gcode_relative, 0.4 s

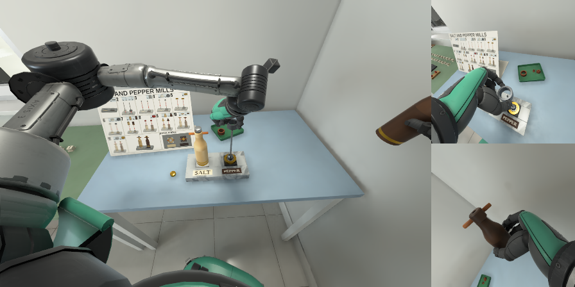R 485 -268 351, 70 70 -14, 71 -70 0, 47, tips 15 14 124, 21 75 125, 5 75 125, -13 72 121, -28 90 109. L 497 130 238, 35 -14 -93, -37 -93 0, 21, tips 16 -22 124, 16 -72 125, 6 -45 63, -10 -43 56, -22 -42 51. Base. Head 21 40. Camera 112 31 529, 66 28 -70, 36 -93 -3

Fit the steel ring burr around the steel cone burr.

T1 G91 G1 X0.0 Y0.0 Z0.0 A0.0 B0.0 C0.0 S31.7
T2 G91 G1 X0.3 Y0.2 Z-9.8 A0.0 B0.0 C0.0 S6.0
